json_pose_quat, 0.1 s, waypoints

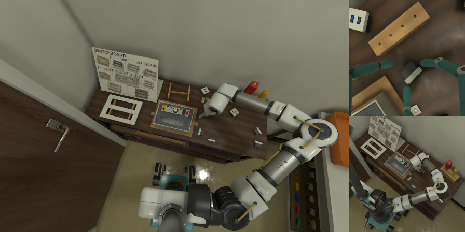R 563 -173 41, 27 0 -96, -93 -26 -26, 62, tips 0 -38 200, 33 19 199, -32 19 200. Base. Camera 162 -3 953, 36 4 -93, 9 -100 0
{"arm": {"position": [0.563, -0.173, 0.041], "rotation": [0.085, -0.786, 0.602, -0.108], "gripper": 0.062, "thumb": [0.000, -0.038, 0.200], "index": [0.033, 0.019, 0.199], "middle": [-0.032, 0.019, 0.200]}, "base": [0.000, 0.000, 0.000]}

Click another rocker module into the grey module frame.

{"arm": {"position": [0.554, -0.174, 0.057], "rotation": [0.017, -0.980, 0.171, -0.100], "middle": [-0.033, 0.019, 0.200]}}
